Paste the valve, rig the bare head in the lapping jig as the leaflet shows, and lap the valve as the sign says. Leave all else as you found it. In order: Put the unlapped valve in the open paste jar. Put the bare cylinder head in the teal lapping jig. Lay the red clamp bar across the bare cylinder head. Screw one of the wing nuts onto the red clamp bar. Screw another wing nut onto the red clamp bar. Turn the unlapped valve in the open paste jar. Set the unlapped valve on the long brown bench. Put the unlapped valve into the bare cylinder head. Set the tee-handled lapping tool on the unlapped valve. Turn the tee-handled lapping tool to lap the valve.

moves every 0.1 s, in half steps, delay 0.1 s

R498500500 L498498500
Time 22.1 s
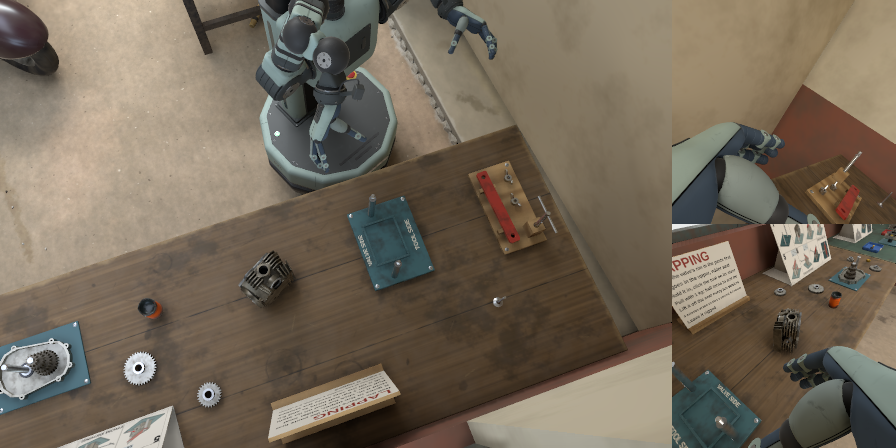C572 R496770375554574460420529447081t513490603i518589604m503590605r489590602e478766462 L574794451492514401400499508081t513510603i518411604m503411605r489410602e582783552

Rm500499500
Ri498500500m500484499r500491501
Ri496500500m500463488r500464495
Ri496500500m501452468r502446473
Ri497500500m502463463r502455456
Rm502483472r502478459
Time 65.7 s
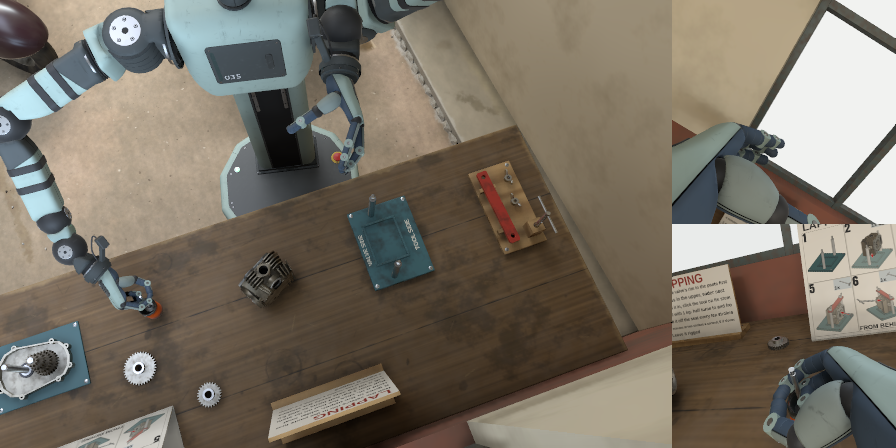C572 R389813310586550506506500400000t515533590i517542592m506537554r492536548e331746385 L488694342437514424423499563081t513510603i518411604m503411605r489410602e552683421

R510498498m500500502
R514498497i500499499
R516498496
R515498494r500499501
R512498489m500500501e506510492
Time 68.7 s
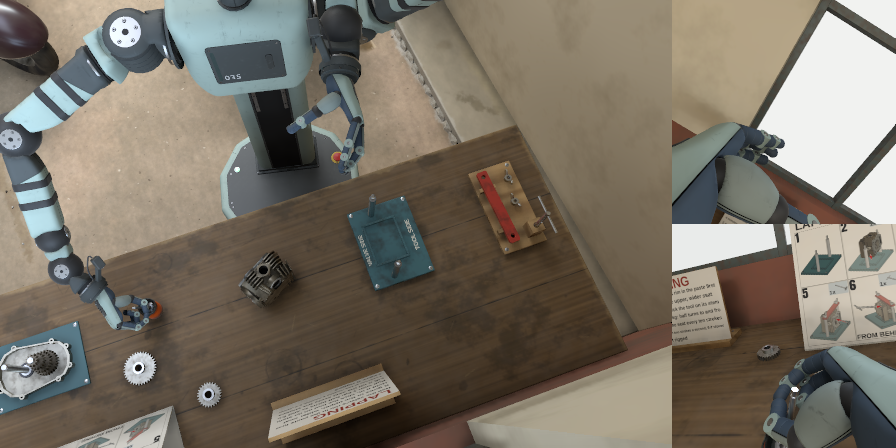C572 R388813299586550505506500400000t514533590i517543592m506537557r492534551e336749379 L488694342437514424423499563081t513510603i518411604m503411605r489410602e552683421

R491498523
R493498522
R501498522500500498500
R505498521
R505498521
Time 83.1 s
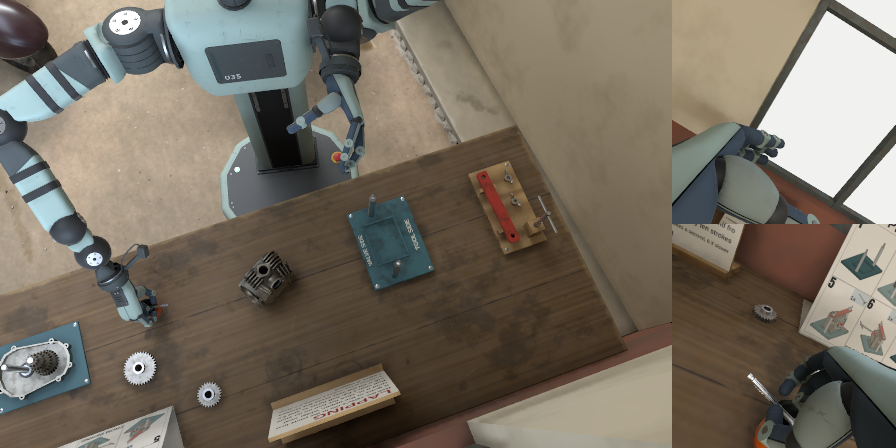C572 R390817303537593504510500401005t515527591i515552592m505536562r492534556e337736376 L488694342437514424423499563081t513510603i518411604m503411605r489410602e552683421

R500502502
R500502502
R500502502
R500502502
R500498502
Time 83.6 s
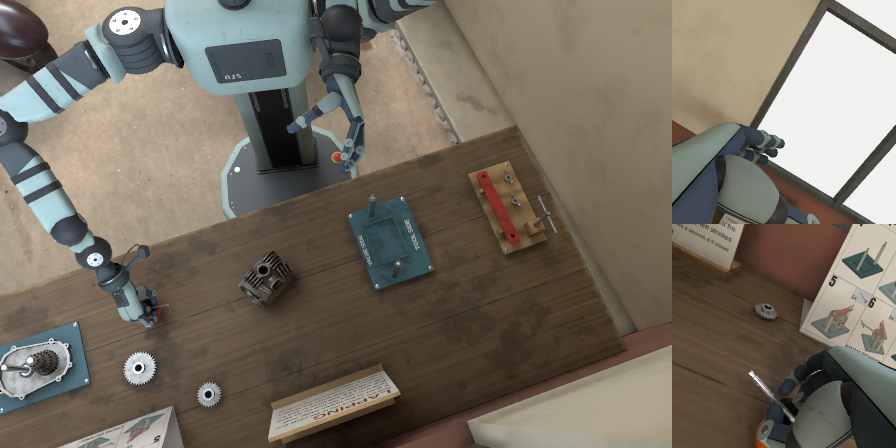C572 R390818303537593503510500401005t515527590i515552592m505536562r492534556e337736376 L488693343437514424423499563081t513510603i518411604m503411605r489410602e552683421

hold
Rt499499501
hold
hold
hold
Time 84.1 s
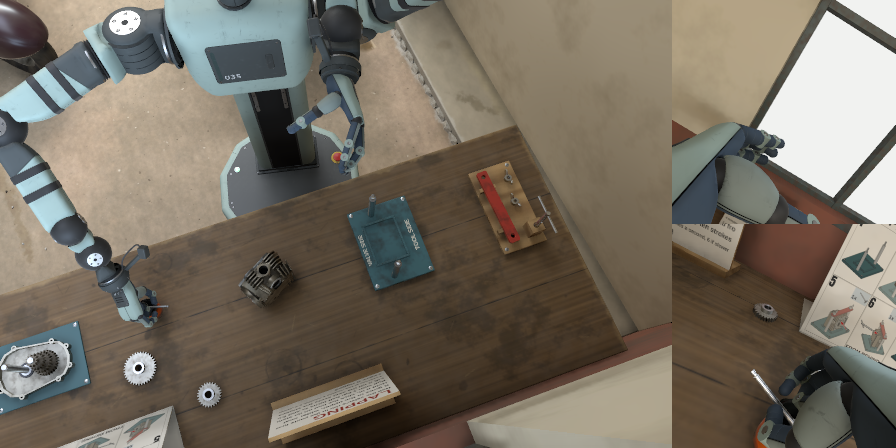C572 R390818303537593504510500401005t515527590i515552592m505536562r492534556e337736376 L488694342437514424423499563081t513510603i518411604m503411605r489410602e552683421

Rt499500500i500498499
Rt500504500i500495500
Ri500495500
Rt500504500i500495500
Rt500503500i501495500
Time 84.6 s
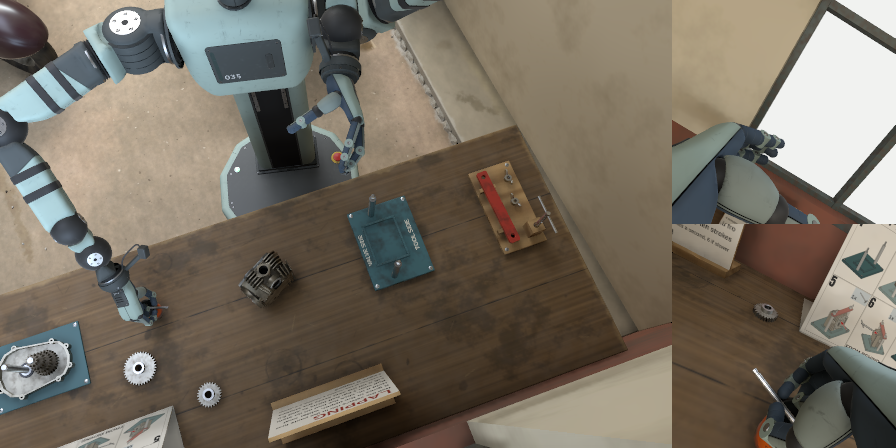C572 R390818303537593504510500401000t515530590i515548592m506536562r492534556e337736376 L488694342437514424423499563081t513510603i518411604m503411605r489410602e552683421

Rt500503500i501495499
Rt500498500i500499500
Rt500501499i500498498m500500499r500500499
Rt500502498i500498498m500500497r500500497
Rt500504498i501496498
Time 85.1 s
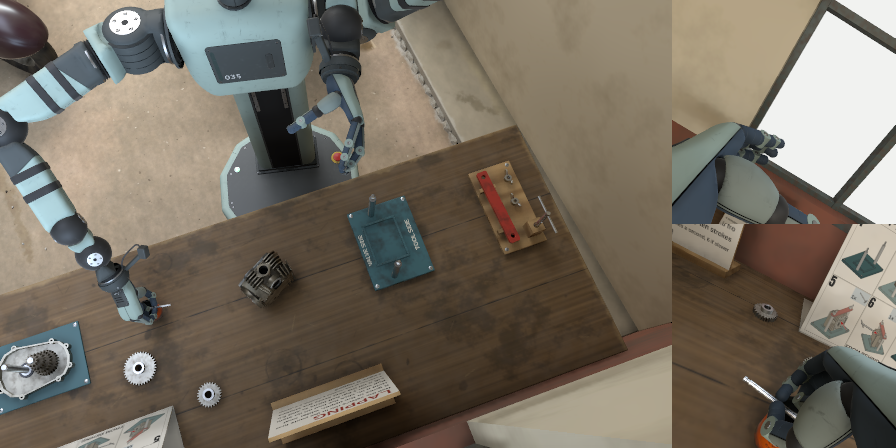C572 R390818303537593504510500401000t515530590i516544591m506536562r492534555e337736376 L488694342437514424423499563081t513510603i518411604m503411605r489410602e552683421

Rm500500497
Rm500500497r500500498
Rt500502500i500498499r500500498
Rm500500498
Rr500501499
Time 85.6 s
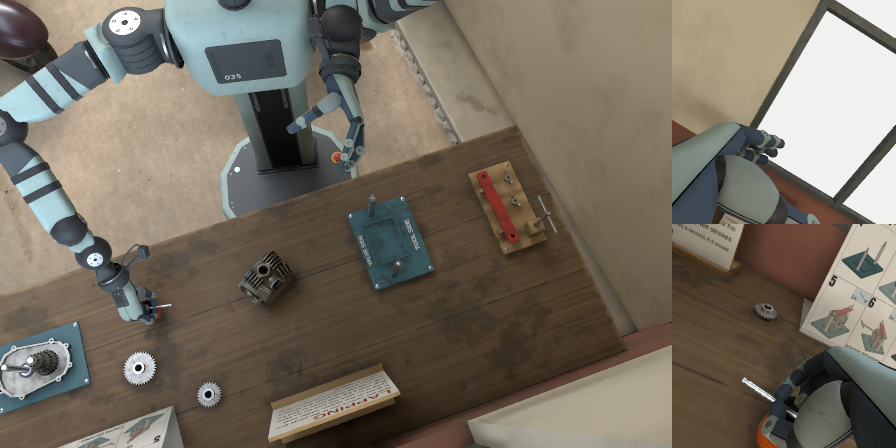C572 R390818303537593504510500401000t515531590i516544591m506536557r492534551e337736376 L488694342437514424423499563081t513510603i518411604m503411605r489410602e552683421

hold
R500498502
R500496502
R502494501
R505492503
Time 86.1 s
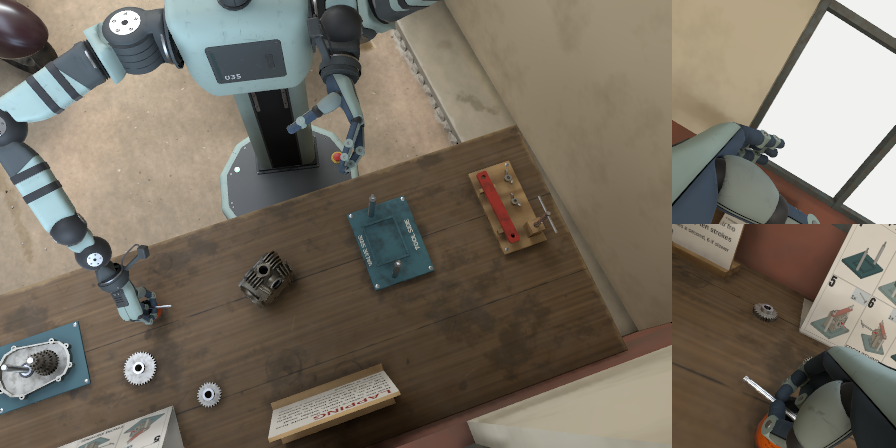C572 R390818303537593504510500401000t515531590i516544592m506536557r492535551e337736376 L488694342437514424423499563081t513510603i518411604m503411605r489410602e552683421

R507492502
R507492502
R505492503
R504494501
R502496501
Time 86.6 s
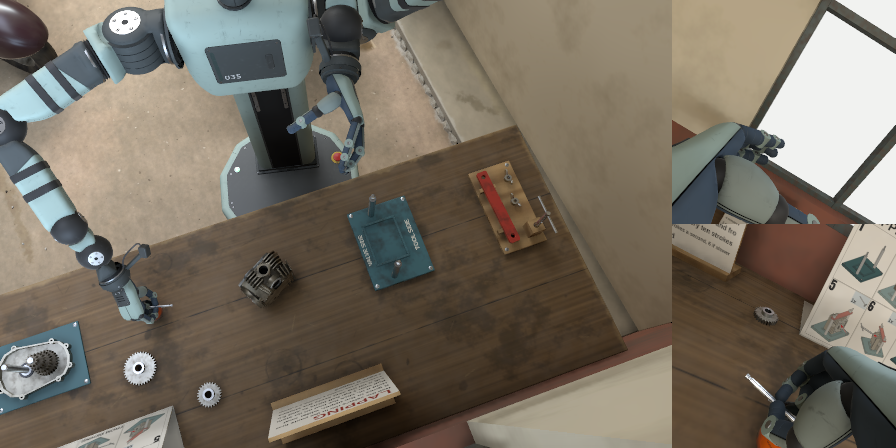C572 R391816303537593503510500401000t515531591i516544592m506536557r492535551e337735376 L488694342437514424423499563081t513510603i518411604m503411605r489410602e552683421

hold
hold
R500492502
R500486502
R501484504
R503482503
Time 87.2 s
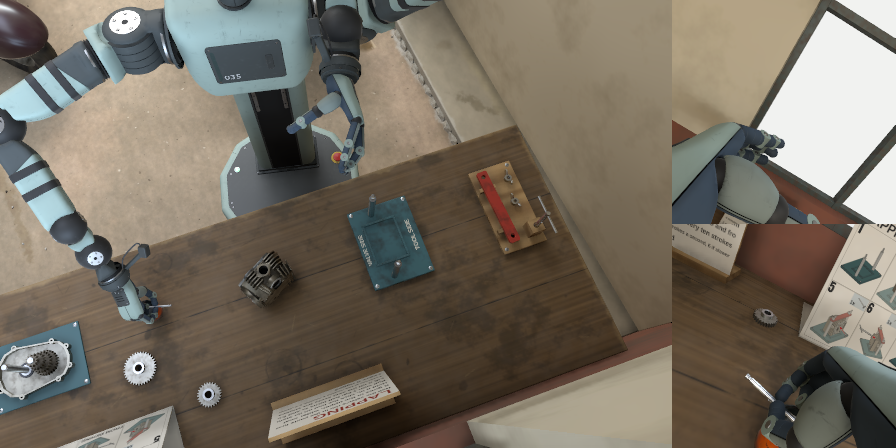C572 R391814303537593504510500401000t515531591i516544592m506536557r492535551e336735377 L488694342437514424423499563081t513510603i518411604m503411605r489410602e552683421

R502480501
R502478501
R500470502
R500460502
R500460502
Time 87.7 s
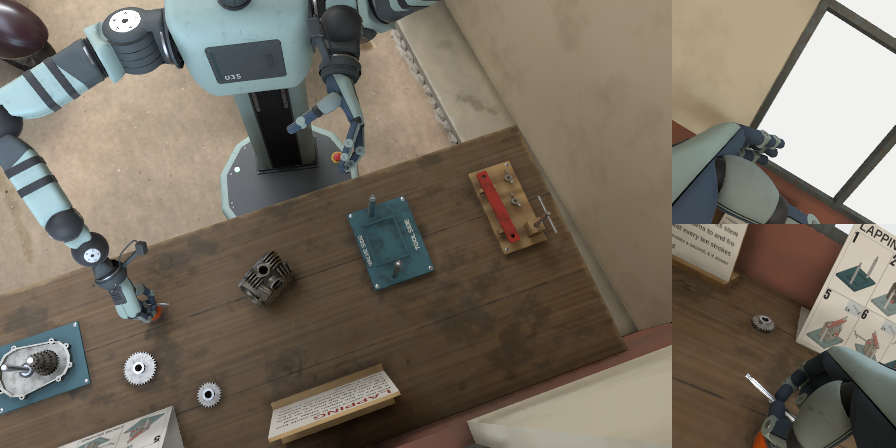C572 R391809303537593503510500401000t515531591i516544592m506536557r492535551e335732378 L488694342437514424423499563081t513510603i518411604m503411605r489410602e552683421

R500468502
R500482502
R500492502
hold
hold
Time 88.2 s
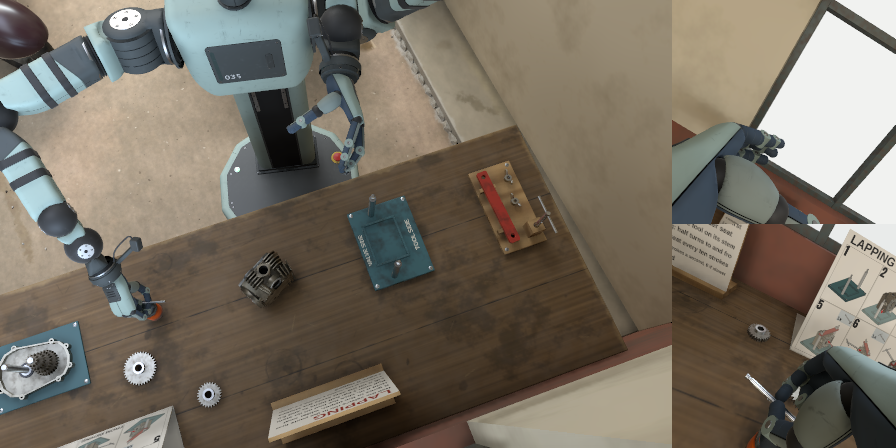C572 R391803303537593504510500401000t515531591i516544592m506536557r492535551e335730379 L488694342437514424423499563081t513510603i518411604m503411605r489410602e552683421

L499500504498504499500
L497502505495510495500
L495504503491518490500
L490506502488526484500
L488506503485530481500e552572487
